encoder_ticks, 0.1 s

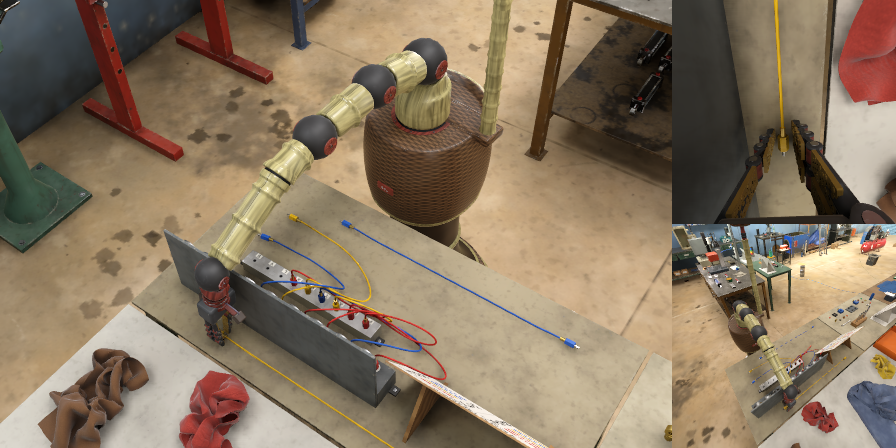R joints -3 75 6 37 -7 61 89, 870 10 22, 2 -10 -99, 99 11 1, 27. Torso joints 277. Base. Camera 1428 1092 1792, -44 -48 -76, -69 72 -6
2019,2904,2114,2464,1973,2747,3064,27,277,0,0,2048

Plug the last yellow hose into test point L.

2019,2905,2115,2464,1972,2747,3065,0,277,0,0,2048
